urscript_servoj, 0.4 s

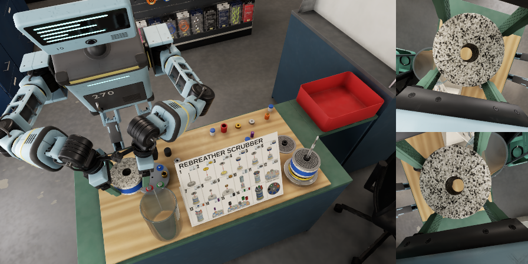R joints 123 19 -81 75 100 -92 -33, 575 -51 313, -1 22 -97, 100 1 -1, 88. L joints 112 15 -63 76 85 -102 -30, 574 44 313, 0 -22 -97, -100 -1 0, 88. Torso joints 395. Base. Camera 1072 119 1084, -60 16 -78, 31 95 -5
servoj([2.1485, 0.3327, -1.4079, 1.3153, 1.7419, -1.5977, -0.5708]) # right
rq_move(52) # right
servoj([1.9600, 0.2653, -1.0934, 1.3276, 1.4806, -1.7886, -0.5311]) # left
rq_move(51) # left
set_torso([0.395])
set_base([0.000, 0.000, 0.0000])

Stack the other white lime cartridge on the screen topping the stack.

servoj([2.2442, 0.0579, -1.3721, 0.8411, 1.7467, -1.6781, -0.7454]) # right
rq_move(61) # right
servoj([2.0831, 0.2356, -1.0564, 1.0420, 1.4963, -1.8543, -0.7380]) # left
rq_move(60) # left
set_base([0.000, 0.000, -0.0002])
